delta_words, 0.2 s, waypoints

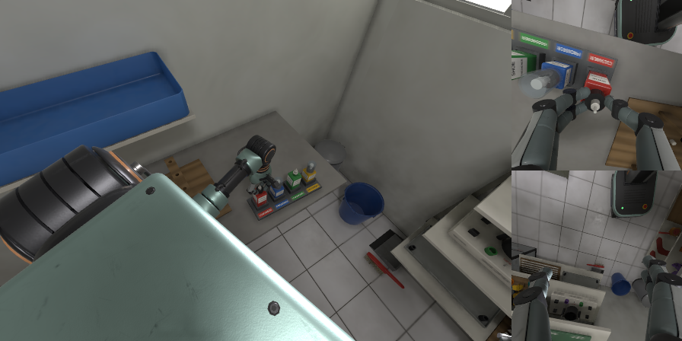R 516 507 -83, 0 100 0, -77 0 64, 126, tips 0 -75 146, 12 74 147, -12 74 147. L 14 732 423, 0 100 0, -75 0 -66, 19, tips 0 18 145, 12 -17 146, -12 -19 147. Base. Head 40 55. Camera 875, 0 82 57, 100 0 0

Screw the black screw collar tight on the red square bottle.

R left 1 tipaway 0i500500500m500500500 L left 1 away 1 cw 29 close 14t500478489i500516493m500519493 B500500500 E499500
